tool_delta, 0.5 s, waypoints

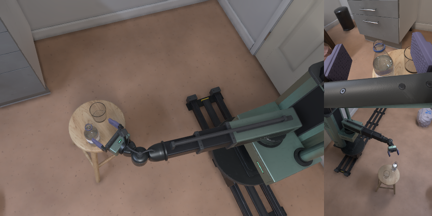R -143 1021 358, -83 0 55, 55 0 83, 94. Camera 1730, 9 90 42, 100 -10 0

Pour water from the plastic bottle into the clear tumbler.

R483500500
